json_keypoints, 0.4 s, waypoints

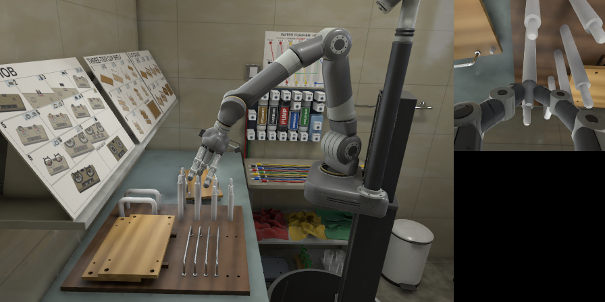R 544 263 189, 40 16 -90, -37 93 0, 7, tips 0 -17 176, 30 125 157, 0 14 179, -30 124 157. Camera 68 1226 647, 34 -88 -33, -93 -37 3
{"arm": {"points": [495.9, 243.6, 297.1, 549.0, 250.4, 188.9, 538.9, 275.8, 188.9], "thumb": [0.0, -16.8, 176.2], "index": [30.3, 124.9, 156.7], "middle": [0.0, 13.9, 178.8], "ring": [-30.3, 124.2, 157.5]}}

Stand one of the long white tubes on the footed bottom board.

{"arm": {"points": [496.0, 242.9, 311.5, 547.7, 253.0, 203.2, 540.3, 271.6, 203.3], "thumb": [0.0, -7.4, 171.6], "index": [30.3, 112.8, 166.2], "middle": [0.0, -2.1, 171.7], "ring": [-30.3, 113.0, 166.2]}}
